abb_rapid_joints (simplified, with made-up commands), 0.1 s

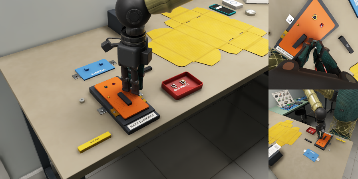R joints 122 17 54 98 -60 -64 28, 733 39 50, 1 0 -100, 59 -81 0, 13. Torso joints 471. Base. Camera 205 328 536, 67 -37 -64, -48 -88 1
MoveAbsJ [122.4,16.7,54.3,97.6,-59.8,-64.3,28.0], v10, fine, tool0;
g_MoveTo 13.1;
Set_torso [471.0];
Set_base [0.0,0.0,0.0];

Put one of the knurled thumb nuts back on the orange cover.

MoveAbsJ [124.1,14.8,51.7,97.6,-57.1,-62.1,45.9], v150, fine, tool0;
g_MoveTo 8.2;
